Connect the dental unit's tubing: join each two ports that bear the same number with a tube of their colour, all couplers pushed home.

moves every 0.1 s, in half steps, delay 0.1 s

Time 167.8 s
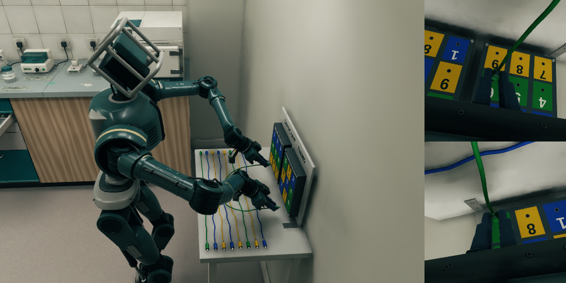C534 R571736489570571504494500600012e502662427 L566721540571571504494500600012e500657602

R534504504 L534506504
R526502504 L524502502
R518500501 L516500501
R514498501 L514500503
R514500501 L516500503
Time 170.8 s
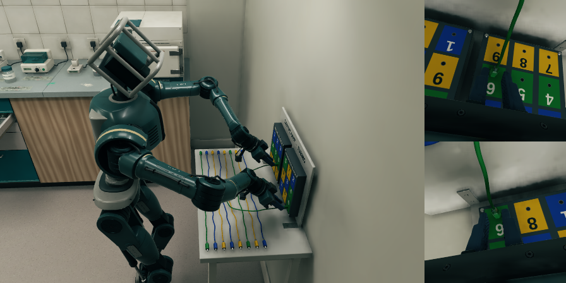C534 R574733489571571504494500600021e503660427 L570718541569572507491499600021e500655602

R438486469500534500500 L435492543500466500500
R446486466500538500500 L444494550500464500500
R456484465500538500500e500494500 L452496557500462500500
R465482463500538500500 L457494561500462500500
R473480464500538500500 L463496564500462500500
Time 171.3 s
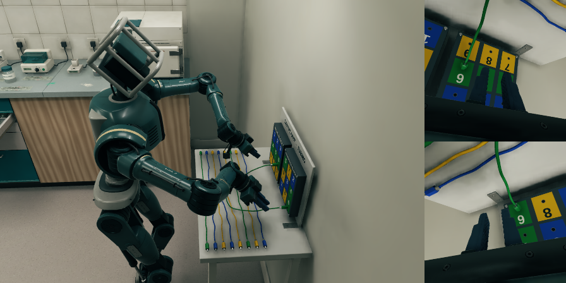C534 R560729482569571484522500597021e501660424 L556716552565571526463499593021e499654606

R477480462500538502500 L469496564500462500500
R483478463500538502500 L475496564500462500500
R487478461500538500500 L479496569500462500500
R493482461500536500500 L483500567500462500500
R497484464500536500500 L487504565500462500500
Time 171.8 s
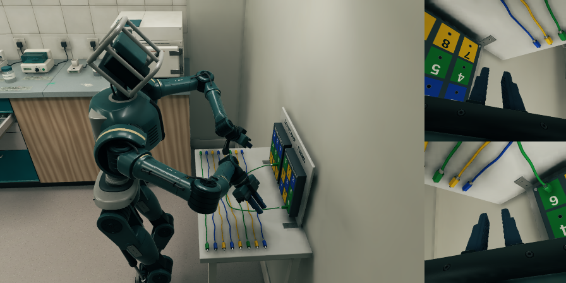C534 R555723472559571462554500584021e501659425 L548714569553571547434500575021e496654612

R499490464500538500500 L491508564500464500500
R500494466500538500500 L493512564500464500500
R504500468500538500500 L496516562500462500500
R506506468500536500500 L498522556500462500500
R508516471500536500500 L500530550500464500500
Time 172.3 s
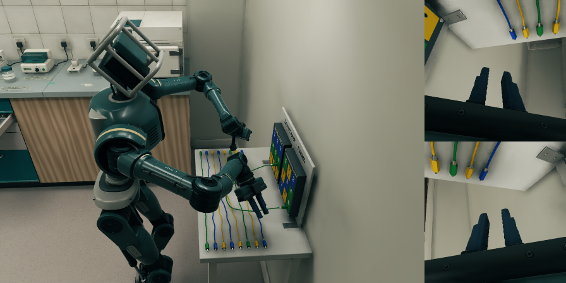C534 R555721462543571444579500561021e503659427 L545717586534571562412500548021e494656616

R508524475500538500500 L501538546500464500500
R508534478500538500500 L501548540500464500500
R505544482500536500500 L502556534500464500500
R505560486500536502500 L500566526500464500500
R505568490500534500500 L499572518500464500500
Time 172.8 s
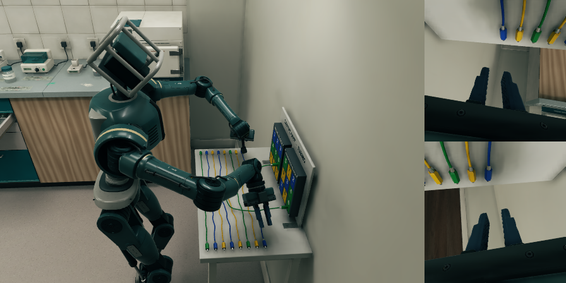C534 R556728456522571433595500530021e505665433 L545728598512571570401500516021e494664614

R502562494500528500500 L499566510500470500500
R500548496500520500500 L500550504500480500500
R500526500500512500500 L500528502500490500500
hold
R500500500 L500500500
